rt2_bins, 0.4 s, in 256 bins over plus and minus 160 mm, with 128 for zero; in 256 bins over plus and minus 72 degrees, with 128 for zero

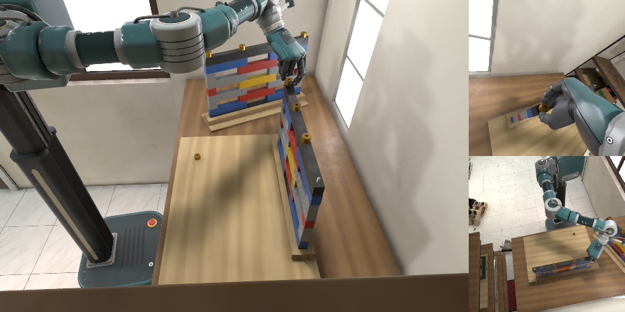R 694 -57 300, 0 0 -100, 57 -82 0, 19, tips 14 30 124, 24 64 125, 6 64 125, -9 41 57, -22 41 52. Base. Camera 417 -797 743, 11 71 -70, 99 -17 -2

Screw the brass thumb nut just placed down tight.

0 128 128 128 129 128 202 200 128 128 128 128 128 128 128 129 128 128 128 130 129 128 129 128 128 128
